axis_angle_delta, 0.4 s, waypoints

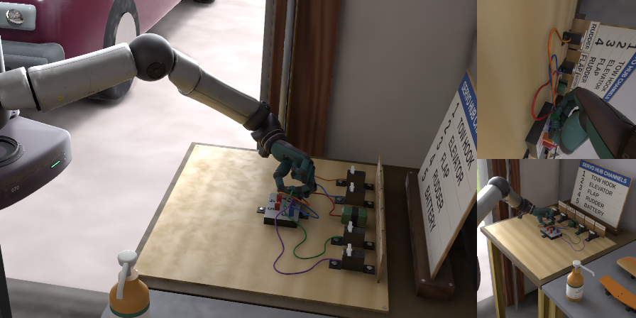R 601 374 31, 29 -82 -50, 94 34 -1, 0, tips 18 34 107, 18 57 109, 6 38 101, -9 41 57, -21 40 51. Camera 1027 -842 833, -37 79 -48, 89 45 4

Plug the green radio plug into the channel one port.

position: 0.1 0.0 0.0; rotation: -0.35 0.92 0.14 0.5; gripper: 3.8; thumb: -0.3 -2.5 0.2; index: -0.3 2.9 0.0; middle: 0.0 1.0 -3.2; ring: -0.1 -0.1 0.9; little: 0.0 -0.1 0.7
